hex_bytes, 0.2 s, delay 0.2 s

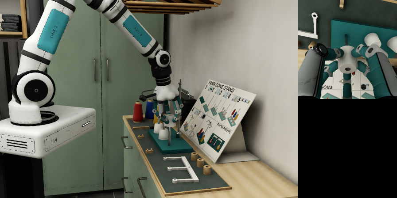R 90 319 1155, 20 97 11, 52 -20 83, 35, tips 0 -25 145, 24 -8 145, 15 21 145, -15 20 145, -24 -8 145. Base. Camera 463, 0 20 98, 100 -1 0

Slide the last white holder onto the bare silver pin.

82B7AB958800800800DED800800800800800800800800800800800800800800800800800800
